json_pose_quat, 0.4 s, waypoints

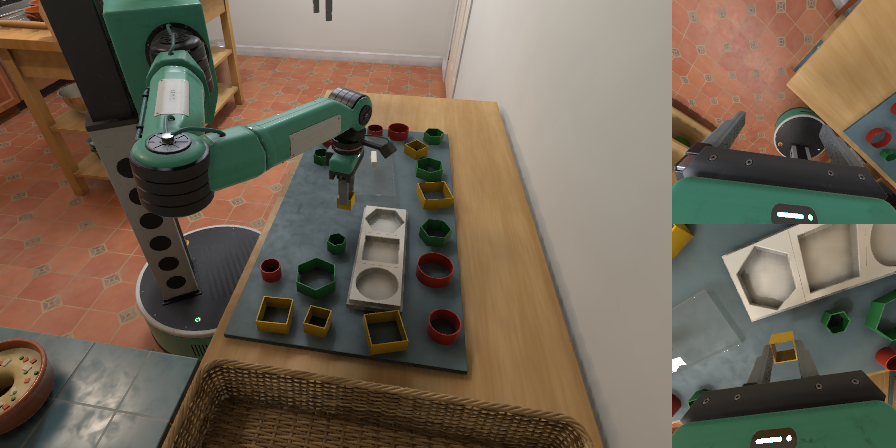R 348 -495 895, -1 0 -100, -65 -76 1, 33. L 602 293 1080, 0 0 -100, 0 -100 0, 110. Base. Camera 42 -1161 1448, 29 69 -66, 92 -39 0
{"right": {"position": [0.348, -0.495, 0.895], "rotation": [0.002, 0.937, -0.349, -0.004], "gripper": 0.033}, "left": {"position": [0.602, 0.293, 1.080], "rotation": [0.000, 1.000, 0.000, -0.001], "gripper": 0.110}, "base": [0.000, 0.000, 0.000]}

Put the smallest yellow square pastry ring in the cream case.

{"right": {"position": [0.368, -0.610, 0.899], "rotation": [0.003, 0.958, -0.286, -0.004], "gripper": 0.027}}
